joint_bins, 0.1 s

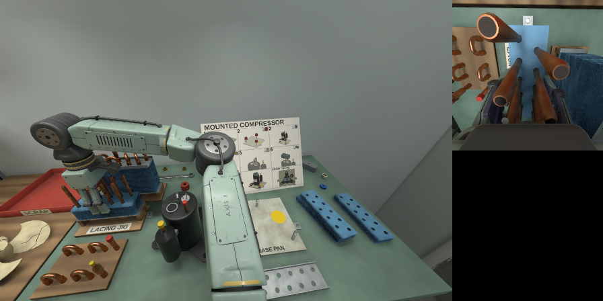R joints -19 108 -81 89 108 -99 -2, 438 489 97, 0 1 -100, 92 40 0, 55. Torso joints 592. Base. Head 17 33. Camera 241 26 492, 81 24 -54, 29 -96 0

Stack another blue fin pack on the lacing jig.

128 128 128 128 128 128 128 106 128 128 128 128 128 128
